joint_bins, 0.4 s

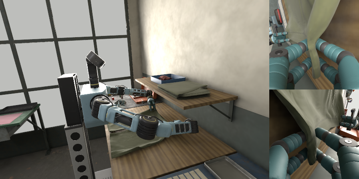R joints 73 48 -91 63 -28 73 74, 536 -171 53, -9 89 -44, -12 43 89, 0, tips 18 -8 132, 19 8 133, -19 1 130, -19 -13 131. L joints 68 41 -78 54 -39 84 75, 538 165 51, -18 -87 -46, 17 43 -89, 0, tips 19 4 132, 19 -8 132, -19 -8 133, -19 8 133. Torso joints 555. Base. Camera 71 -991 589, 25 94 -25, 96 -27 -8

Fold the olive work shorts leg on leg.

129 122 123 121 123 127 138 0 128 128 128 128 128 128 128 128 128 128 128 128 129 122 124 120 124 127 136 0 128 128 128 128 128 128 128 128 128 128 128 128 128 128 128 128
